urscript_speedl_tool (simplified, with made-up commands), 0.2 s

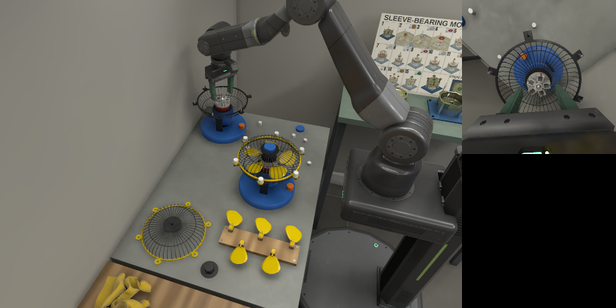R -46 688 1046, -1 100 0, -80 -1 -59, 66. Base. Camera 862, -1 69 72, 100 2 0

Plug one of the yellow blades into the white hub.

speedl(in_tool([-0.002, 0.001, -0.007, 0.00, 0.00, 0.00]), a=5)
rq_move(102)
set_base([0.000, 0.000, 0.00])
